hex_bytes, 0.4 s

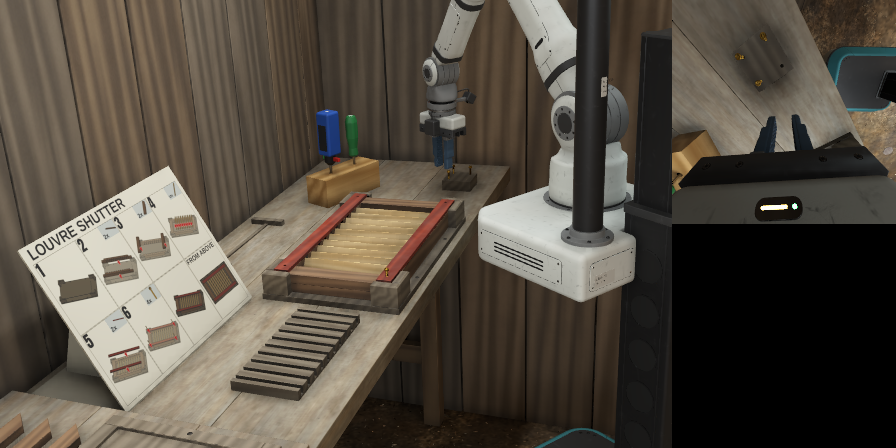R 212 679 2106, 0 100 -1, 63 0 -77, 22. Base. Camera 769, -3 36 93, 100 7 0

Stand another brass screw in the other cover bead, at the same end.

A3068C82480E8118E9CD5800800800
